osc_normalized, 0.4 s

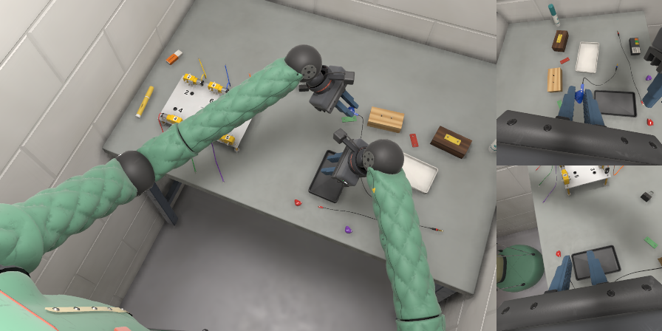R 745 -95 169, 3 58 -81, 99 6 8, 28. L 895 -76 221, 20 -60 -78, -97 2 -26, 16. Camera 225 -268 1298, 33 29 -90, 52 -85 -8

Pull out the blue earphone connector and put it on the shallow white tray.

[0.305, -0.137, 0.441, 0.057, -0.129, -0.047, 0.49, 0.000, 0.000, 0.000, 0.000, 0.000, 0.000, 0.82]
